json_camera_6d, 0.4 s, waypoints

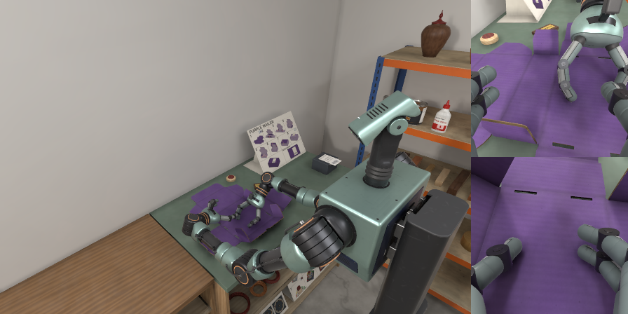R 42 311 1400, -54 84 -12, -75 -41 52, 56, tips 0 -37 145, 12 36 146, -12 37 146. L -49 246 1355, 55 -12 83, 79 39 -47, 105, tips 0 62 145, 12 -60 147, -12 -60 147. Base. Camera 1008, -4 -86 -51
{"right": {"position": [0.042, 0.311, 1.400], "rotation": [-0.388, -0.368, -0.845, -0.750, -0.407, 0.522], "gripper": 0.056, "thumb": [0.000, -0.037, 0.145], "index": [0.012, 0.036, 0.146], "middle": [-0.012, 0.037, 0.146]}, "left": {"position": [-0.049, 0.246, 1.355], "rotation": [0.264, -0.912, -0.313, 0.792, 0.390, -0.469], "gripper": 0.105, "thumb": [0.000, 0.062, 0.145], "index": [0.012, -0.060, 0.147], "middle": [-0.012, -0.060, 0.147]}, "base": [0.000, 0.000, 0.000]}

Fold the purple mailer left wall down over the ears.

{"right": {"position": [0.046, 0.322, 1.406], "rotation": [-0.389, -0.354, -0.851, -0.752, -0.412, 0.515], "gripper": 0.062, "thumb": [0.000, -0.045, 0.146], "index": [0.012, 0.036, 0.146], "middle": [-0.012, 0.034, 0.146]}, "left": {"position": [-0.058, 0.247, 1.373], "rotation": [0.231, -0.943, -0.241, 0.827, 0.321, -0.461], "gripper": 0.105, "thumb": [0.000, 0.061, 0.146], "index": [0.012, -0.061, 0.147], "middle": [-0.012, -0.061, 0.147]}, "base": [0.000, 0.000, 0.000]}
